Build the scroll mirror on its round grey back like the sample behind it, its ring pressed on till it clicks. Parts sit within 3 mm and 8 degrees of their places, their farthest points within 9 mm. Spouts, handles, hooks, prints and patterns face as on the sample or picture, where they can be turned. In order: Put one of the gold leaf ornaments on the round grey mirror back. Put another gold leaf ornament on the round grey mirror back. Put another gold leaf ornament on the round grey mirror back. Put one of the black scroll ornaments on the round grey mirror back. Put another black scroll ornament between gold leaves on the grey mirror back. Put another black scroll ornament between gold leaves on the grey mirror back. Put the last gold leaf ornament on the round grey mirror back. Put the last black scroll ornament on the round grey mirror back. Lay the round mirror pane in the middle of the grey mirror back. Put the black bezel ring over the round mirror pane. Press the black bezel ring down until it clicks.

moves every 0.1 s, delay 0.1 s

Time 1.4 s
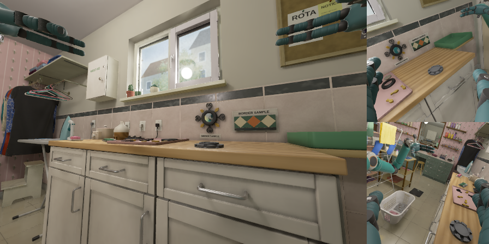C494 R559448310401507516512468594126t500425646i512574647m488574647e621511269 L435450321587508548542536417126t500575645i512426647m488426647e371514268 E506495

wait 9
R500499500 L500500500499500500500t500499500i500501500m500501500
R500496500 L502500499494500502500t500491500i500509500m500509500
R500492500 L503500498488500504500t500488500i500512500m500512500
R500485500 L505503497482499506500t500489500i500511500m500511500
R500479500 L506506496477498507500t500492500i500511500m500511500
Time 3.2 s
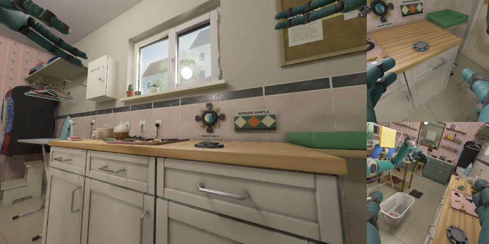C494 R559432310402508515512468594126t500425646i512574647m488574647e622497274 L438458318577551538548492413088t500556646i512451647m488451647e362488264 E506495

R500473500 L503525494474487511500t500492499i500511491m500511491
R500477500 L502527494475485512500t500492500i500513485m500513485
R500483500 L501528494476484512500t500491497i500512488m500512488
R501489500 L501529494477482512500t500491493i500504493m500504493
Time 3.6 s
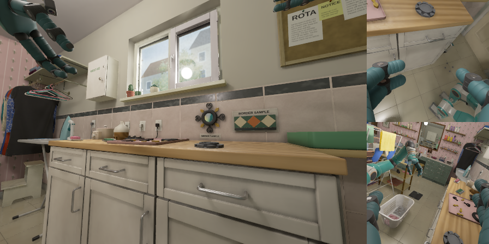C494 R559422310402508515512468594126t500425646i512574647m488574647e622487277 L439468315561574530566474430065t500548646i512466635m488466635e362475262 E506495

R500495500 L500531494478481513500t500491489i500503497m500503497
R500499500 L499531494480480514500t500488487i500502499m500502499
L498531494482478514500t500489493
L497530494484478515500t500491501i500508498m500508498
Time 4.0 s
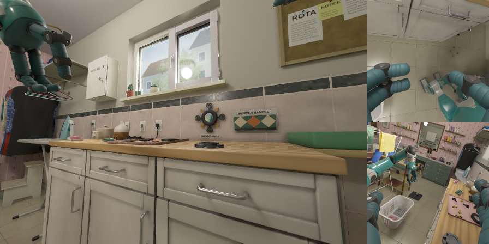C494 R559420310402508516512468594126t500425646i512574647m488574647e622486277 L437484312533593516591473467044t500531632i512471631m488471631e364463262 E506495

L497528494486479515500t500504502i500501500m500501500
L498526494488480514500t500502497
L498521494491482512500t500501495
L498516496493485510500t500498496
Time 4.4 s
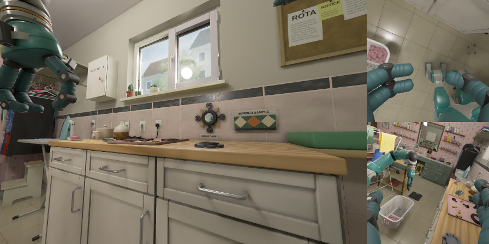C494 R559420310402507516513468594126t500425646i512574647m488574647e622486277 L436495309511599506599489497042t500532632i512473630m488473630e369451265 E506495

L498512497495489507500t500496499i500504499m500504499
L498509498497492506500t500499500i500499500m500499500
L499504499499496503500i500499500m500499500
hold
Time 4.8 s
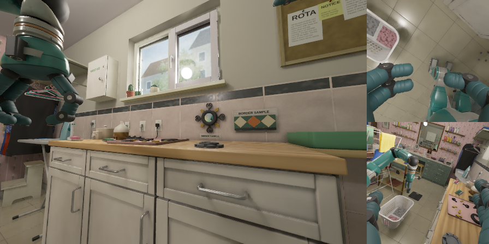C494 R559420310402507516513468594126t500425646i512574647m488574647e622486277 L434499308500600500599500513039t500529629i512473630m488473630e372446267 E506495

hold
L500500500500500500500
B505503497
B513507492
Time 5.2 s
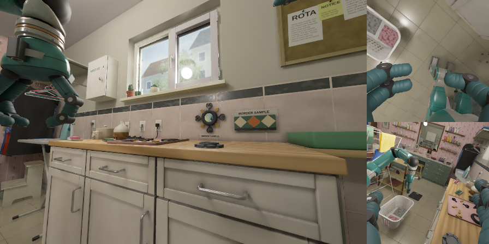C494 R559420310402507516513468594126t500425646i512574647m488574647e622486277 L434499308500600500599500514040t500529630i512472630m488472630e372446267 E506495

B522512487
B531517482
B539521477
B545524473
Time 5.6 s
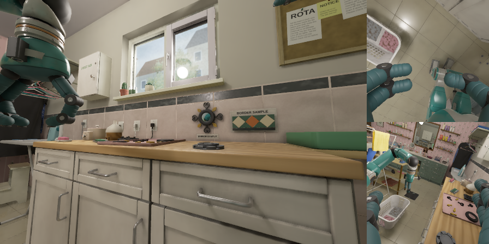C494 R559420310402507516513468594126t500425646i512574647m488574647e622486277 L434499308500600500599500513040t500529630i512472630m488472630e372446267 E506495

B551527470
B555529468
B557530466
B558530465
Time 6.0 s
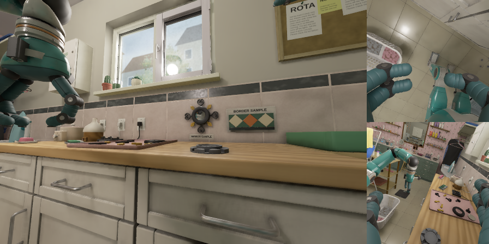C494 R559420310402508516513468594126t500425646i512574647m488574647e622486277 L434500308500600500599500513040t500529630i512472630m488472630e372446267 E506495

B558530465
B557530466
B552528469
B548525471
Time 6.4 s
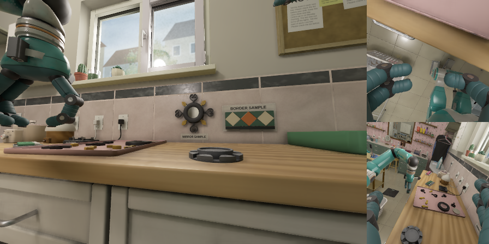C495 R559420310402508516513468594126t500425646i512574647m488574647e622486276 L434500308500600500599500513040t500529630i512472630m488472630e373446266 E506495

B542522474
B535519479
B527515484
B518510489
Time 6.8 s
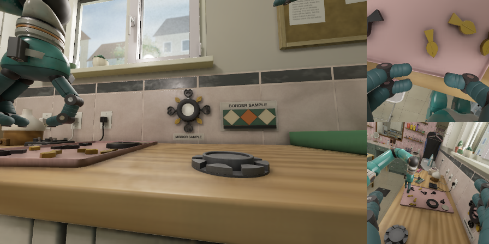C495 R559420310402508516513468594126t500425646i512574647m488574647e622486276 L434500308500600500599500513040t500529630i512472630m488472630e373446266 E506495

B508505495
hold
hold
hold
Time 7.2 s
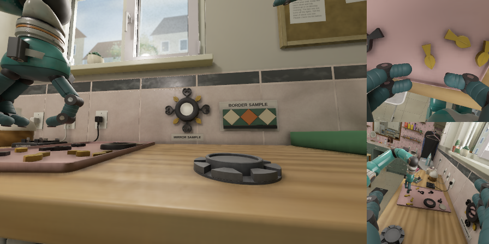C494 R559420310402507516512468594126t500425646i512574647m488574647e622486277 L434499308500600500599500513040t500529630i512472630m488472630e372446267 E506495

hold
hold
hold
L500499498
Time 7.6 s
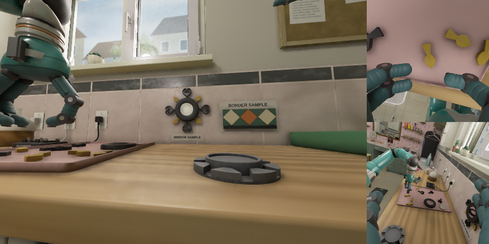C494 R559420310402507516512468594126t500425646i512574647m488574647e622486277 L434500308500600500599500513040t500529630i512472630m488472630e372446267 E506495

L498495490
L496489479
L495479470500499501500
L493470464499498501500
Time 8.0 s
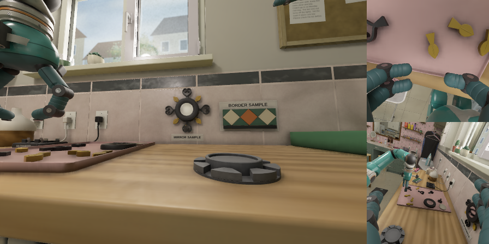C494 R559420310402507516512468594126t500425646i512574647m488574647e622486277 L433494299500600500599500514040t500529630i512472630m488472630e369451264 E506495

L492460464499498501500
L492456469499498501500
L494466482498497501500
L497480496498497501500
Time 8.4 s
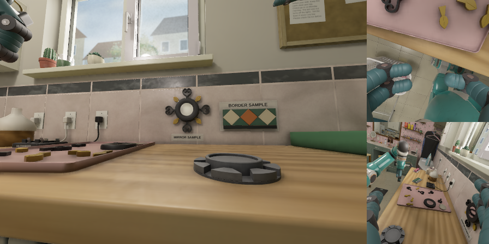C494 R559420310402507516512468594126t500425646i512574647m488574647e622486277 L430478287499600500598501518040t500529630i512472630m488472630e368452263 E506495

L498486503499497501500
L497487503500497501500
L497487503500497500500
L498487503500498500500
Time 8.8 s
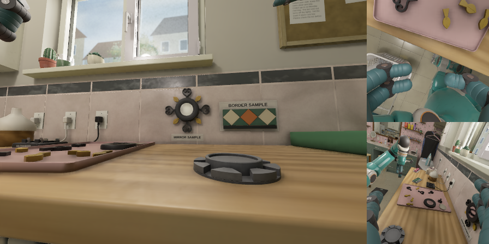C494 R559420310402507516512468594126t500425646i512574647m488574647e622486277 L429471289498600499597502523040t500529630i512472630m488472630e369448262 E506495

L498490505500497501500e504487493
L497509518500495500500e501495495
L496530533501492499500
L497544534500492499500
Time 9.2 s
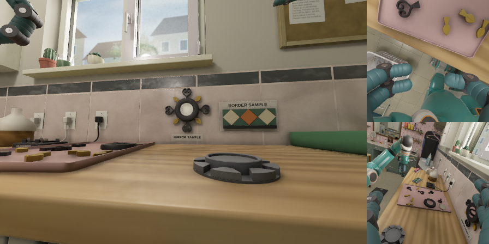C494 R559420310402507516513468594126t500425646i512574647m488574647e622486277 L427475296498600499596502529040t500529630i512472630m488472630e370447262 E506495

L498547527500494499500
L499542520501496499500
L499535514502497499500
L499527510501497499500
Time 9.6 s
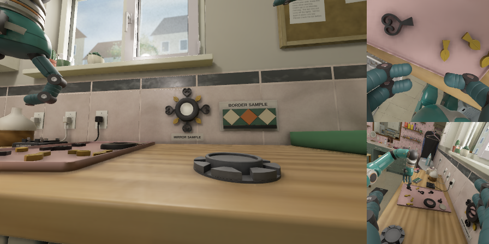C494 R559420310402508516513468594126t500425646i512574647m488574647e622486277 L427495306500600500593500537040t500529630i512472630m488472630e368454265 E506495

L499520507
L500510503
L501503501
hold
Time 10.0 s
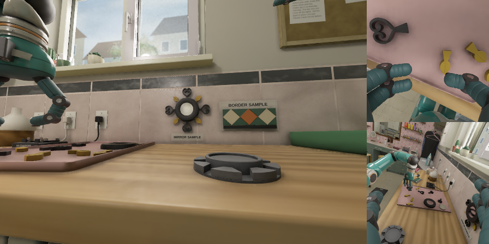C494 R559420310402507516513468594126t500425646i512574647m488574647e622486277 L427499307500600500593500538040t500529630i512472630m488472630e367456265 E506495

hold
hold
B500495498
B500488495
B500482492
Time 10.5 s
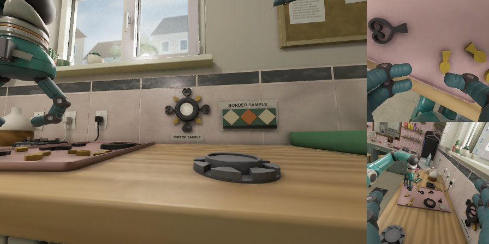C494 R558420310402508516512468594126t500425646i512574647m488574647e624486276 L427500307500600500593500537040t500529630i512472630m488472630e369456265 E506495

B500480492
B500485494
hold
hold
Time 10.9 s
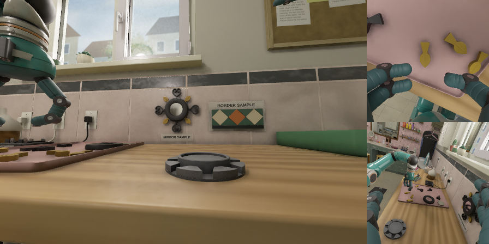C494 R559420310401507516513468594126t500425646i512574647m488574647e622486277 L427499307500600500593500538040t500529630i512472630m488472630e367456265 E506495

L497501500
hold
hold
hold
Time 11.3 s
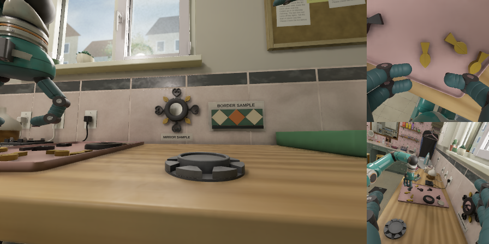C494 R559420310402507516513468594126t500425646i512574647m488574647e622486277 L427499307500600500593500537040t500529630i512472630m488472630e367456265 E506495

hold
L497504500500497500500
L495507501500495500500
L496505501
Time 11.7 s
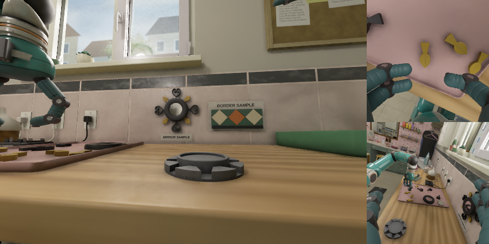C494 R559420310402507516513468594126t500425646i512574647m488574647e622486277 L426500307500600500592500540040t500529630i512472630m488472630e366459266 E506495

hold
hold
L500501500t500495500i500504500m500504500
L500503500i500505500m500505500
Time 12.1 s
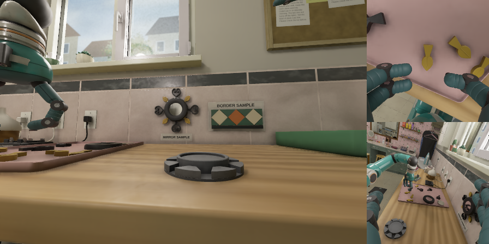C494 R559420310402507516513468594126t500425646i512574647m488574647e622486277 L425501308500600500591500541036t500527630i512474630m488474630e366460266 E506495

L500505500t500495500
L500505500i500504500m500504500
L500505500t500498500
L500505500t500499498i500503499m500503499
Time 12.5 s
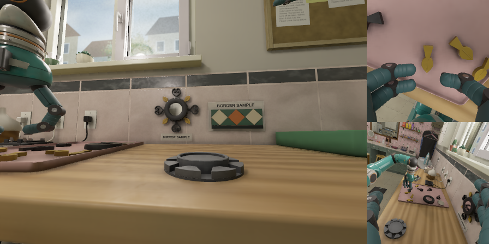C494 R559420310402507516513468594126t500425646i512574647m488574647e622486277 L425503307500600500591500541029t500524630i512478630m488478630e366462266 E506495

L500506500501500500500t500499500i500500501m500500501
L500506500t500498499i500503500m500503500
L499505500t500501501i500500501m500500501
L500505500t500500501
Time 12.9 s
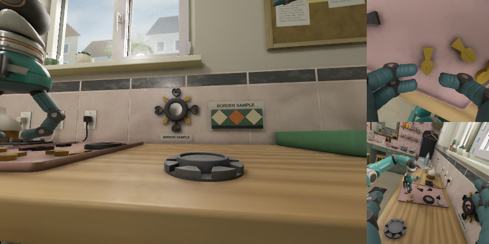C494 R559420310402507516513468594126t500425646i512574647m488574647e622486277 L425506308500600501591500541025t500522629i512480630m488480630e365464266 E506495

L500506500
L500506500i500499500m500499500
L500505500
L500505500
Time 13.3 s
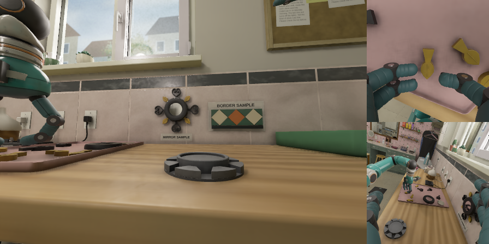C494 R559420310402507516513468594126t500425646i512574647m488574647e622486277 L425508307500600501591500541027t500523630i512479631m488479631e365466266 E506495

L500506500
L500506500
L500505500
L500505500
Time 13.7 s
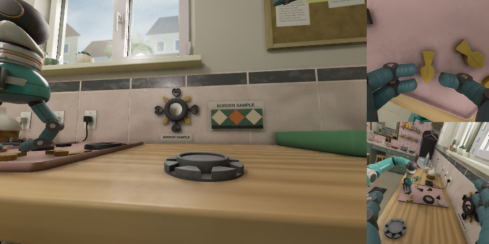C494 R559420310402507516513468594126t500425646i512574647m488574647e622486277 L425511307500600501591500541027t500523630i512479631m488479631e364467266 E506495

L500506500
L500506500
L500505500
L500505500
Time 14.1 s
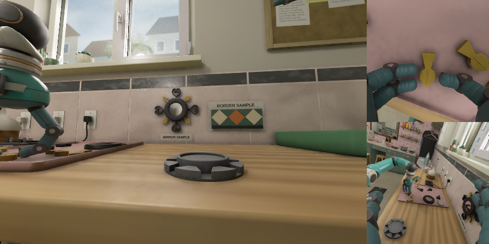C494 R559420310402507516513468594126t500425646i512574647m488574647e622486277 L425513307500600501591500541027t500523630i512479631m488479631e364468266 E506495

L500505500
L500500500
hold
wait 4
L499498500t500498500i500502500m500501500
